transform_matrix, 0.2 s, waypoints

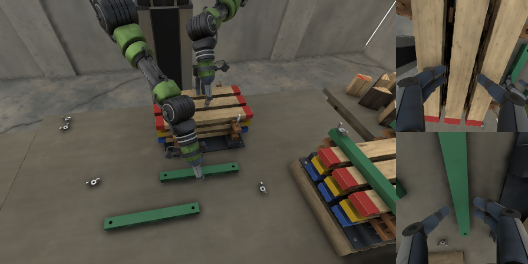R 546 45 41, 0 26 -97, -100 3 1, 43, tips 0 -31 145, 12 29 147, -12 29 147. L 322 101 163, 0 -1 -100, 100 7 0, 59, tips 0 37 145, 12 -39 147, -12 -39 147. Base. Camera 888 -41 629, -64 14 -75, 19 98 3
right matrix: -0.028 -1.000 0.000 0.546 -0.966 0.027 0.258 0.045 -0.258 0.007 -0.966 0.041; gripper: 0.043; thumb: 0.000 -0.031 0.145; index: 0.012 0.029 0.147; middle: -0.012 0.029 0.147
left matrix: -0.069 0.998 -0.004 0.322 0.998 0.069 -0.006 0.101 -0.006 -0.004 -1.000 0.163; gripper: 0.059; thumb: 0.000 0.037 0.145; index: 0.012 -0.039 0.147; middle: -0.012 -0.039 0.147
base: 0.000 0.000 0.000

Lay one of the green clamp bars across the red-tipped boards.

right matrix: -0.027 -1.000 0.001 0.546 -0.966 0.027 0.257 0.045 -0.257 0.006 -0.966 0.022; gripper: 0.026; thumb: 0.000 -0.021 0.145; index: 0.012 0.024 0.147; middle: -0.012 0.020 0.147
left matrix: -0.259 0.966 -0.003 0.334 0.966 0.259 -0.004 0.133 -0.003 -0.004 -1.000 0.178; gripper: 0.053; thumb: 0.000 0.035 0.145; index: 0.012 -0.035 0.147; middle: -0.012 -0.036 0.147
